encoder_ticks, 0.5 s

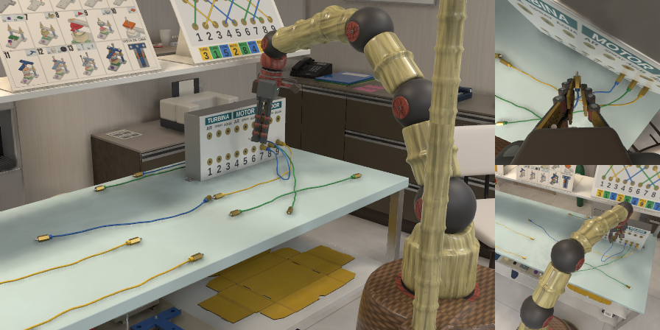R joints 20 27 14 66 7 68 -49, 718 -210 946, 13 7 -99, 45 -89 0, 13. Torso joints 26. Base. Camera -499 1280 1467, 62 -73 -30, -76 -65 0
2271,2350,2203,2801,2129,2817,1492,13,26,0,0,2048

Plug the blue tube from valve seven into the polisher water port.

2375,2417,2157,2702,2121,2876,1607,0,26,0,0,2048
